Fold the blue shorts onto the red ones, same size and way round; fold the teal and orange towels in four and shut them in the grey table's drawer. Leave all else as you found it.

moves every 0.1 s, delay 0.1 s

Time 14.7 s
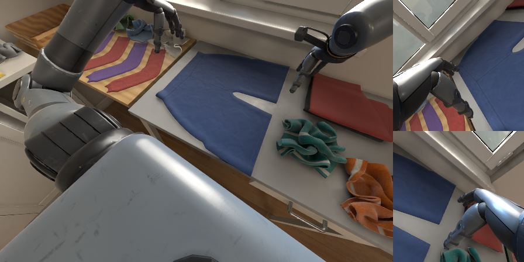C562 R585578340501600500557500582096t517487622i529606624m506607625r482607621e613542242 L473565373500600500442500418096t517513622i529394623m506393625r482393621e398567308 E536561

hold
E491498
E467493
E434485
E402478
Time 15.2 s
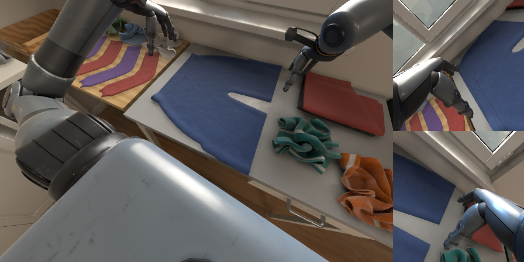C561 R580578344501600500554500584096t517487622i529606624m506607625r482607621e613542247 L467565371500600500446500416096t517513622i529394623m506393625r482393621e395568304 E533561

E379472
E371471
E378472
E400478
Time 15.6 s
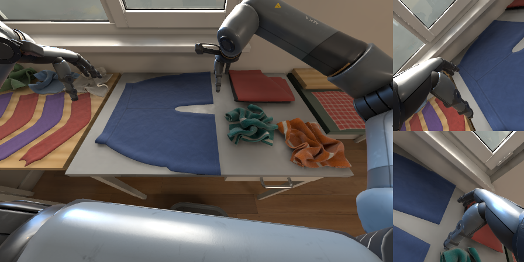C554 R510580368501600500502500600096t517487622i529606624m506607625r482607621e589544302 L399567333500600500497500400096t517513622i529394623m506393625r482393621e373570238 E502554

E434485
hold
hold
hold
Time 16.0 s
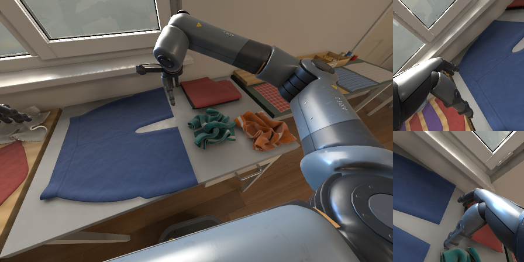C551 R472581365501600500475500597096t517487622i529606624m506607625r482607621e565546323 L374568301500600500525500403096t517513622i529394623m506393625r482393621e375571202 E486550

hold
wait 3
E490498
E468493
E437487
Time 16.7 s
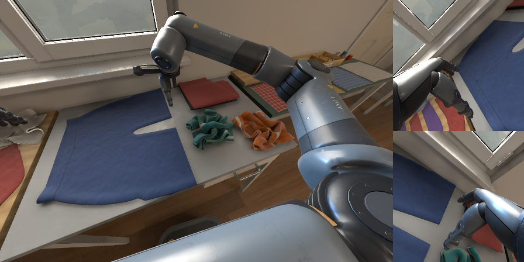C550 R469582364501600500472500596096t517487622i529606624m506607625r482607621e563546325 L373568298500600500527500404096t517513622i529394623m506393625r482393621e376571199 E484550

E405480
E378474
E360471
E353469
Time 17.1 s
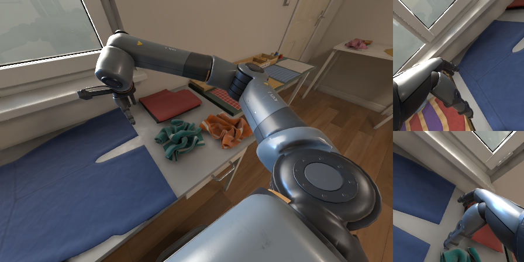C546 R423583345500600501441500581096t517487622i529606624m506607625r482607621e526547340 L357570249499600500559500419096t517513622i529394624m506393625r482393621e394573158 E464546

E357470
E372473
E396478
E429485
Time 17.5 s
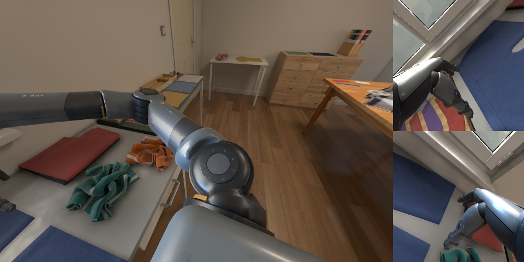C538 R370586278500600501405500531096t517487622i529606624m506607625r482607621e455550334 L371573161500600500595500469096t517513622i529394624m506393625r482393621e455576109 E428538

hold
hold
hold
hold
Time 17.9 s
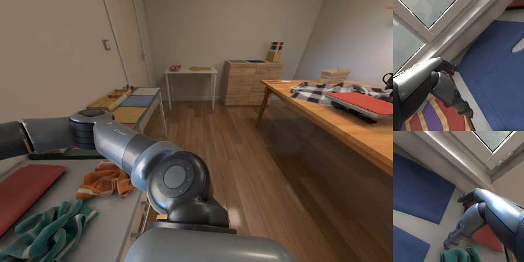C535 R362587245500600501400500507096t517487622i529606624m506607625r482607621e431552320 L391574132500600500600500492096t517513622i529394623m506393625r482393621e485577101 E414535

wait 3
E503500
E514500
E532500
E554500
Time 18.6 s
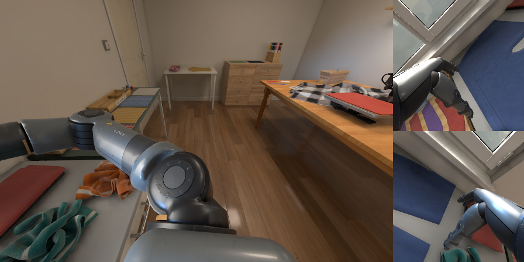C535 R362587247500600501400500508096t517487622i529606624m506607625r482607621e432552321 L390574134500600500600500491096t517513622i529394624m506393625r482393621e483577102 E415535

E577500
E599500
E619500
E637500
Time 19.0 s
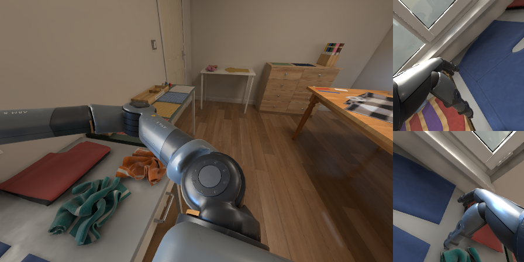C535 R370587278500600501405500531096t517487622i529606624m506607625r482607621e456552334 L371574162500600500595500468096t517513622i529394624m506393625r482393621e454577109 E429535

E652500
E664500
E673500
E679500
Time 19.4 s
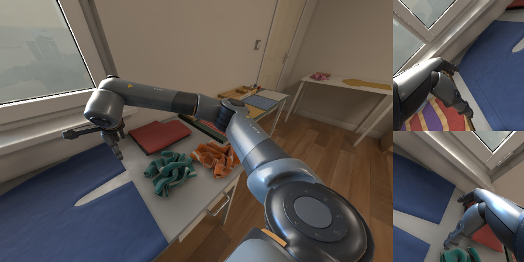C535 R433587349500600501448500585096t517487622i529606624m506607625r482607621e535552336 L359574260499600500552500415096t517513622i529394624m506393625r482393621e388577165 E469535

E683500
E682500
E678500
E670500
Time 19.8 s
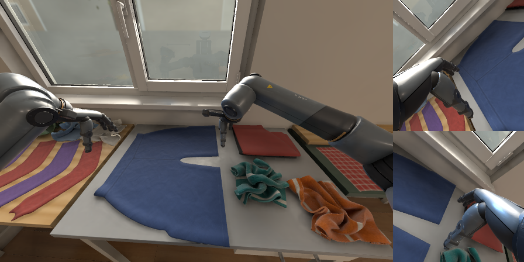C535 R527587363501600500514500599096t517487622i529606624m506607625r482607621e597552288 L412574342500600500485500401096t517513622i529394623m506393625r482393621e374577251 E509535

E660500
E647500
E631500
E612500
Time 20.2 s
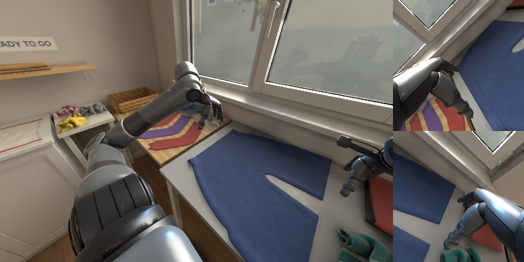C535 R617587298501600500582500557096t517487622i529606624m506607625r482607621e610552197 L524574368500600501417500444096t517513622i529394623m506393625r482393621e432577334 E556535

E591500
E569500
E545500
hold
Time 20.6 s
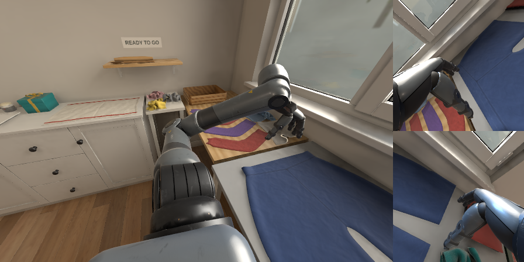C535 R636587246500600499598500519096t517487622i529606624m506607625r482607621e589552155 L578574347500600500402500481096t517513622i529394623m506393625r482393621e479577352 E579535

hold
hold
hold
hold
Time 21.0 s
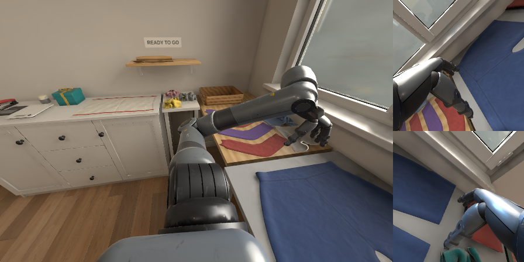C535 R637587230500600499600500508096t517487622i529606624m506607625r482607621e580552145 L591574337500600500400500493096t517513622i529394624m506393625r482393621e494577354 E586535

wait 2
E495501
E477505
E449511
E416518
E387525
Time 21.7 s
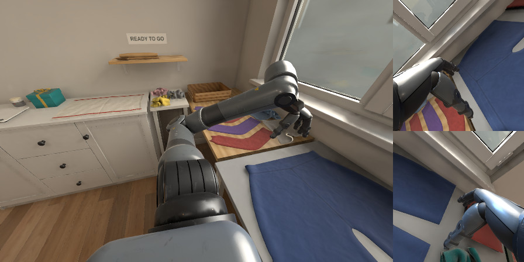C537 R636587248500600499598500521096t517487622i529606624m506607625r482607621e590551157 L576574348500600500402500480096t517513622i529394624m506393625r482393621e478576352 E579537

E365529
E352532
E348533
E354532
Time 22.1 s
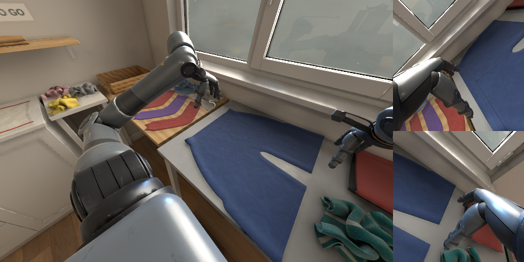C543 R609584312501600500576500565096t517487622i529606624m506607625r482607621e612548210 L509571371500600501424500435096t517513622i529394624m506393625r482393621e420574327 E550543

E370528
E395523
E428516
hold
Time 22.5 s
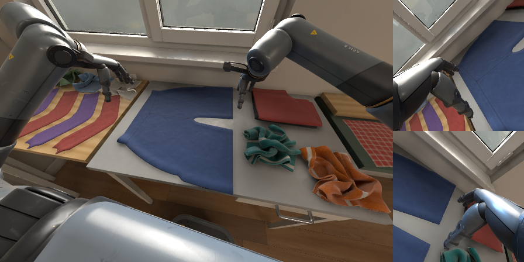C551 R537581362501600500522500598096t517487622i529606624m506607625r482607621e601546282 L422568350500600500477500403096t517513622i529394623m506393625r482393621e377571263 E513551

hold
hold
hold
hold
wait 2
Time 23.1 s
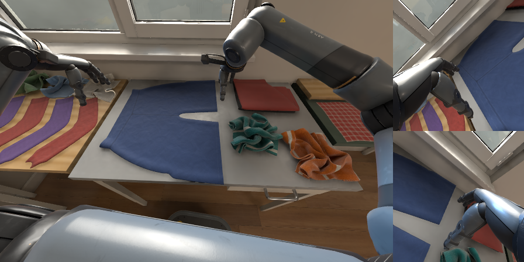C552 R525581365501600500513500599096t517487622i529606624m506607625r482607621e596545292 L411568343500600500486500401096t517513622i529394624m506393625r482393621e374571251 E508552

B497500502
B487500511
B472499524
R498497496 L498498495 B458499536
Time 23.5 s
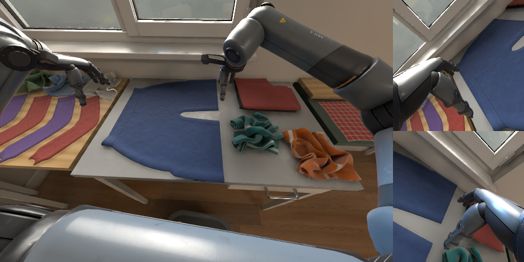C553 R525581365500600500513500599096t517487622i529606623m506607625r482607621e595545290 L411568343499600500486500401096t517513622i529394623m506393625r482393621e374570250 E508552

B450498541
B449498541
B456498536
B468499524
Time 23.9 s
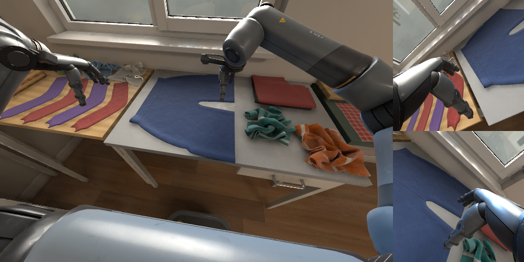C552 R525580366501600501513499599096t517487622i529606623m506607625r482607621e598545294 L411568343500600501486501401096t517513622i529394623m506393625r482393621e376571256 E508552

B484500510
R502502503 L502501504
hold
R501502502
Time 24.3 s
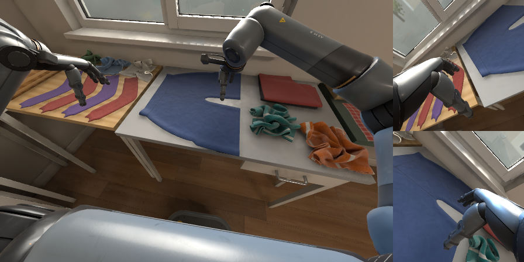C552 R525580366501600501513499599096t517487622i529606623m506607625r482607621e596545292 L411568343500600501486501401096t517513622i529394623m506393625r482393621e374571252 E508552

hold
hold
hold
hold
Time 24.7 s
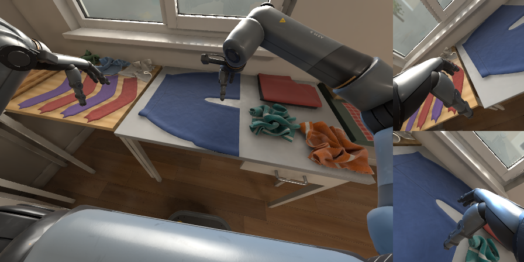C552 R525581365501600500513500599096t517487622i529606623m506607625r482607621e596545292 L411568343500600500486500401096t517513622i529394623m506393625r482393621e374571252 E508552

hold
hold
hold
R500497500 L500497500
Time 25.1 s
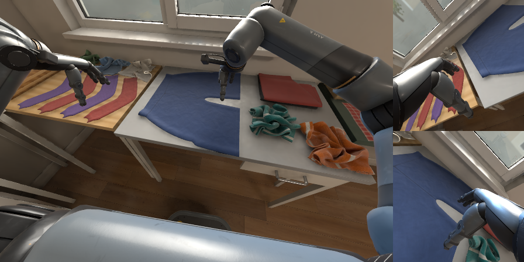C552 R525581365501600500513500599096t517487622i529606623m506607625r482607621e596545292 L411568343500600500486500401096t517513622i529394623m506393625r482393621e374571252 E508552

R500490500e500491500 L500490500e500491500
R500482500e500482500 L500482500e500482500
R500476499e500477500 L500476499e500477501
R500475499e500477500 L500475499e500477502
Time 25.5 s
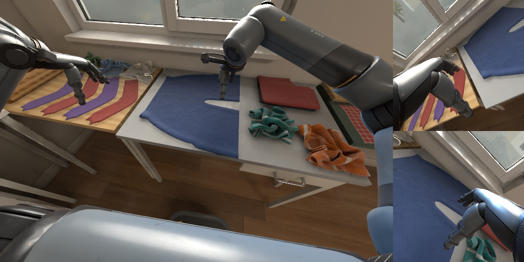C552 R525580365501600500513500599096t517487622i529606623m506607625r482607621e596546292 L411567343500600500486500401096t517513622i529394623m506393625r482393621e374571252 E508552

R500477500e500478500 L500477500e500478501
R501479501e500480500 L500479500e500479500
R501480500e500480500 L500480500e500480500
R500482500e500481500 L501483500e500481499
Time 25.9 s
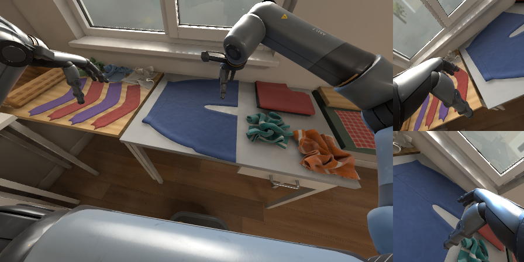C552 R525579365501600500513500599096t517487622i529606623m506607625r482607621e596545292 L411566343500600500486500401096t517513622i529394623m506393625r482393621e374571252 E508552

R500488500e500485500 L501489500e500485497
hold
hold
hold
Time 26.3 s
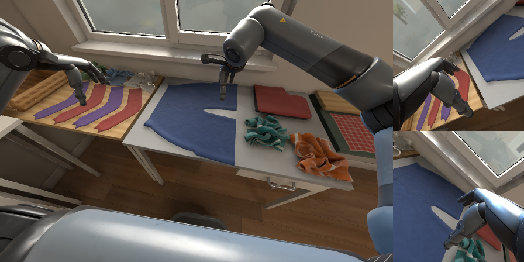C552 R525581366501600500513500599096t517487622i529606623m506607625r482607621e596545292 L411568343500600500486500401096t517513622i529394623m506393625r482393621e374570251 E508552

hold
hold
R500504492t500504501i500496501m500496500r500496500 L504506502t500496501i500504501m500504500r500505500
R500510484500501500500t500509502i499491501m500490500r501490500 L509514506500501500500t500491502i499509501m500510500r501510500
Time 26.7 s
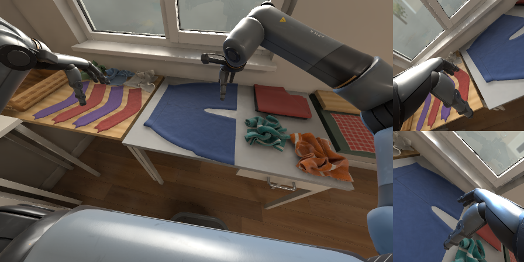C552 R525581365501600500513500599096t517487622i529606624m506607625r482607621e596545292 L411568343500600501486500401096t517513622i529394624m506393625r482393621e374570251 E508552

R500516476500502500500t500510501i499489501m500488500r501488500 L514522509500502500500t500490501i499511501m500512500r501512500
R499520469500502500500t500512501i499488500m500488500r501489500 L518527511500502500500t500488501i499512500m500512500r501512500
R500522466500502500500t500512500i499488500m500488500r501488500 L520530512500502500500t500488500i499512500m500512500r501512500
R500522465499502500500t500511500i499488500m500488500r501488500 L520530512501502500500t500489500i499512500m500512500r501512500
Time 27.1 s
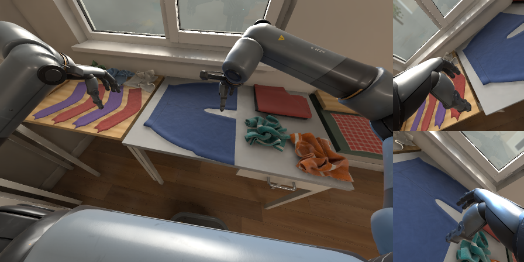C552 R525587355501600501515499599080t517498624i528594625m506595625r483594621e600547289 L416577347500600500484500401079t517502624i528406625m506405625r483406621e374570252 E508552

R499521466499502500500t500511500i500495500m500489500r501489500 L520530512501502500500t500489500i500505500m500511500r501510500
R499521467499502500500t500504500i500495500m500495500r500495500 L520530512500503499500t500496500i500505500m500505500r500505500
R499522466499502500500t500503500i500496500m500496500r500497500 L519531512t500497500i500504500m500503500r500503500
R500522466500502500500t500499500i500499500m500499500 L519531512500502500500t500501500i500501500
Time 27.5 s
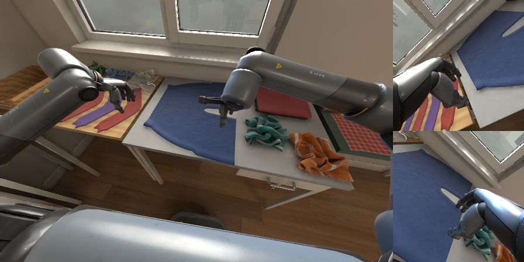C552 R525598338500600500519500598055t517511624i527583625m506582625r484581621e604550285 L426592353500600500480500402055t517489624i527417625m506418625r484419621e375570255 E508552

R500522466500503500500t500509499i500496499m500496499 L520530513501502500500t500491499i500504499m500504499
R499521467t500501500i500499500m500499500 L520529513501502499500t500499500i500501500m500501500
R499519469499502500500t500506500i500496500m500498500 L518527511500502499500t500494500i500504500m500502500
R499518472t500498500i500501500m500501500 L516524510500502500500t500502500i500499500m500499500
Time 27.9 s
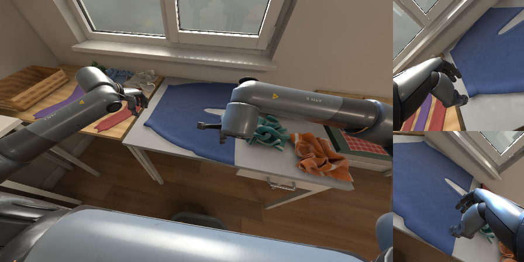C552 R525608324500600501522499598048t517515624i527579624m506579624r484581621e607553282 L434605359500600500478500402048t517485624i527421624m506421624r484420621e377572262 E508552

R500514479499501500500i500501500m500501500 L513519508501502500500i500499500m500499500
R500510485500501500500 L509513505
R500504492500501500500 L504507502
R500501497
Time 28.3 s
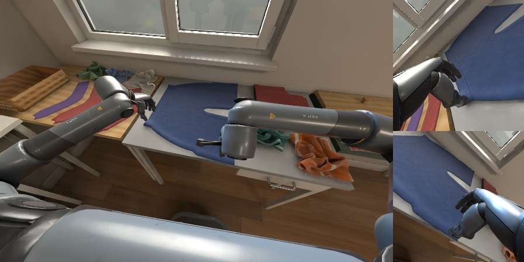C552 R524613315500600500524500597050t517514623i527580625m506580624r484581621e607556281 L439613362500600500476500403050t517486623i527420625m506420624r484420621e380578266 E508552

L500500500
hold
R500501501 L500500500
R500505502 L500505499
R501512504 L500512499
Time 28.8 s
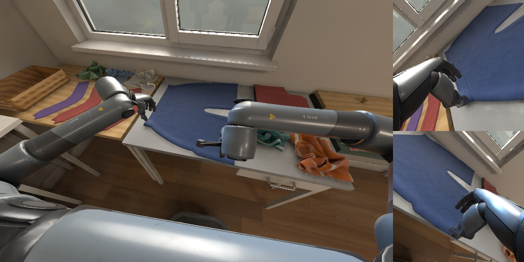C552 R525613315500600500524500597050t517513623i527580625m506580624r484581621e607556281 L439613362500600500476500403050t517487623i527420625m506420624r484420621e380578266 E508552

R502520506 L500520499
R502525506 L500525499
R501525504e501516497 L500525499
R500523501e499514498 L500523499499500500500
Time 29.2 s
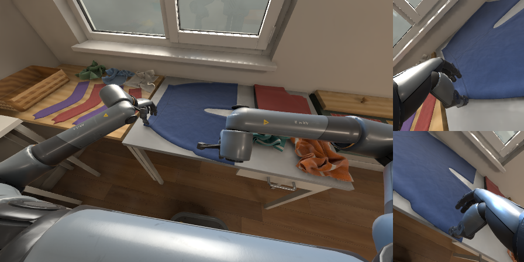C552 R525621317500600500524500597050t517513623i527580625m506580624r484581621e607560281 L439621362500600500476500403050t517487623i527420625m506420624r484420621e381581265 E508552

R501518500e499508499 L500518499
R500512500e500506499 L500513499
R500506500 L500507499
R500502499
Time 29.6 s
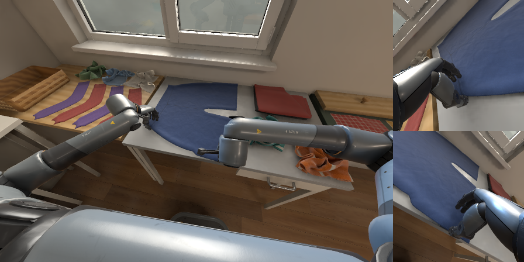C552 R525629318500600500524500597050t517513623i527580625m506580624r484581621e607565280 L439629362500600499476499403050t517487623i527420625m506420624r484420621e382585263 E508552

hold
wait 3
R500500500 L500500500
R500502500 L500502500
R500503500 L501503500
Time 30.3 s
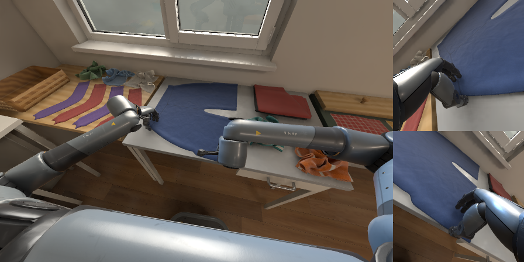C552 R525631318500600500524500597050t517513623i527580625m506580624r484581621e607565280 L439631362500600499476499403050t517487623i527420625m506420624r484420621e382585263 E508552

R500503500 L501503500
R500502500 L500503500
R500503500 L500503500
R500503500 L500504500
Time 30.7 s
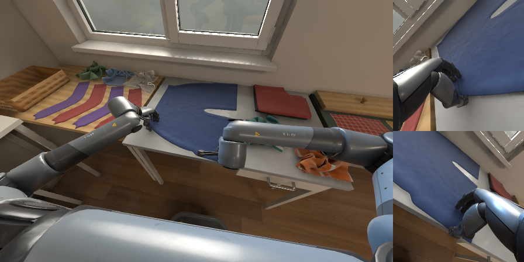C552 R525632318500600500524500597050t517513623i527580625m506580624r484581621e606566280 L439632362500600500476500403050t517487623i527420625m506420624r484420621e382586263 E508552

R500503500
R500504500
L500504500m500499501
hold
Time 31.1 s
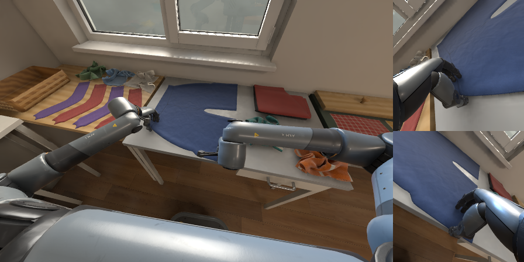C552 R525633318500600501524499597050t517513623i527580624m506580624r484581621e606566281 L439632362500600500476500403050t517487623i527421625m506420624r484420621e383586264 E508552

L500505500
hold
Rm500501501
hold
Li500498501m500498502
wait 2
Li500498500m500497501
hold
Rm500501501
Lm500496501
Ri500500501
Rt500505500i500495500m500495500r500495500 Lt500495500i500505499m500504500r500505500
Li500505500m500505500
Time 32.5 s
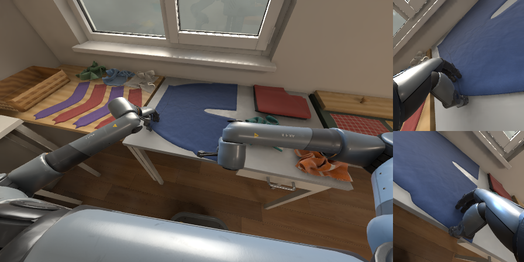C552 R525633318500600501524499597050t517513623i527580625m506580624r484580621e606566281 L439632362500600501476501403050t517487623i527420625m506421625r484420621e383586264 E508552

Rt500505500i500495500r500495500 L500504500t500495500i500505500m500505500r500505500
Rt500504500i500495500m500495500r500495500 L499504498t500496500i500505500m500505500r500505500
Rt500504500i500495500r500495500 L499505498t500496500i499506500m500505500r500505500
Ri499494500m500495500r500495500 Lr500505500
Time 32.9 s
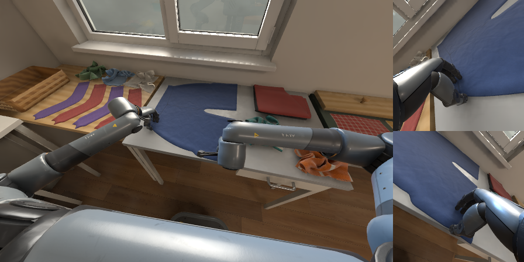C552 R525632318500600501524499597041t517518624i526576625m506576624r485575621e606566281 L439632362500600501476501403040t517481624i526425625m506424624r485426621e383586263 E508552

R500503499t500504500i499494500m500495500r500495500 Lt500496500i499506500m500504500r500505500
Rt500504500r500495500 Lt500496500i499506499m500504500r500505500
Rt500504500i499494500m500495500r500495500 Lt500496500i499507499m500504500r500505500
Rt500504500i499493500m500495500r500495500 Lt500496500m500504501r500505500
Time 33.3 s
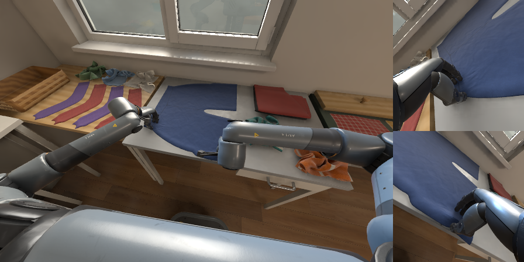C552 R525632318500600501524499597032t517523624i526571625m506571624r486567621e606566281 L439632362500600501476501403030t517477624i526430625m506430624r486433621e383586263 E508552

Rt500504500i499493499m500495500r500495500 Lt500496500m500504501r500505500
Rt500505500i499492499m500495500r500494500 Lt500495500i500504500m500504500r500505500
Ri499493499m500495500r500494500 Lt500495500i500504500m500505500r500505500
Rt500505500m500495500r501494500 Lt500495500i500504500r500505500
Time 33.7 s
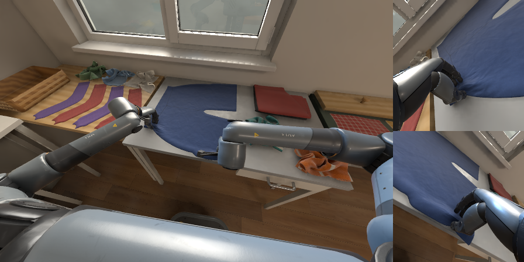C552 R525632318500600501524499597022t517527624i525565625m506565624r486561621e606566281 L439632362500600501476501403022t517473624i525435624m506434624r486439621e383586263 E508552

Rt500505500i499494500m500495500r501494500 Lt499495500i500504500m500504500r500506500
Rt500505500m500495500r501494500 Lt499494499i500504500m500504500r501506500
R501504499t500506500i499494500m500495500r501494500 Lt500494499i500504500m500504500r501506500
R501504499t500506500i499493500m500495500r501494499 Lt500494500i500505500m500504501r501506500
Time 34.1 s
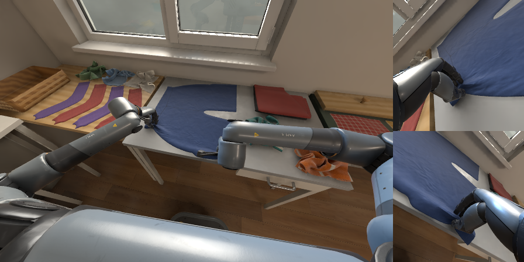C552 R525632318500600501524499597012t517532624i525560625m506560625r487554622e606566281 L439632362500600500476501403013t517468624i525439625m506438624r487445621e383586264 E508552

Rt500506499i499493499m500495500r501494499 Li500505500m500504500r501506499
Rt500507499i500498499m500494500 Lt500495500i499505500m500505500
R501503498t500507499m500494499 Lt500493500i499506500m500501500
Rt500501499m500494499 Lt500497499i499507499r500502500
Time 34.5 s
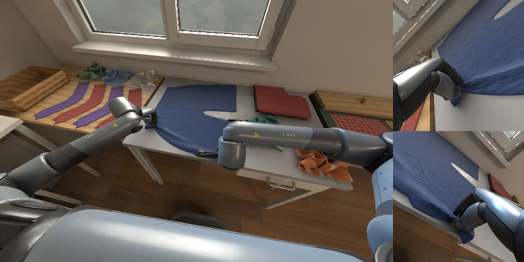C552 R525632318500600501524499597004t517536624i524558625m506556625r487548621e606566281 L439632362500600501476501403008t517466625i524442625m506441625r487451621e383586264 E508552

R500504499t501515494i499488496m500494497r500501500 Li499508499
Rt503530486i498479492m500490495r500501500 L498505499t502479493i499512496m500506498r500499500
Rt506540478i498473488m500487493 Lt504464485i498520491m500511496
Lt506454475i498526486m500514494
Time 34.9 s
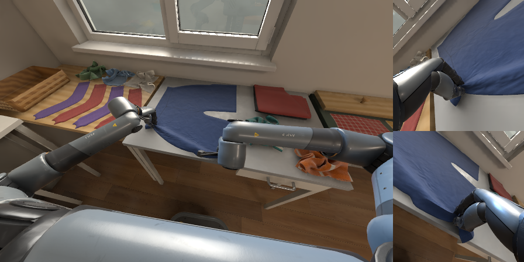C552 R525632318500600501524499597000t516539623i524555625m506554625r487548621e606566281 L439632362500600500476500403003t517463624i524445626m506441625r487451621e382586264 E508552

hold
Ri498475487r500499500 Lr500501500
Rt507539478i498474487
R501503499
Lm500514494
Rm500485493 L498504500
hold
Rm500485492 Lm500514493
R500504499
hold
R500503499
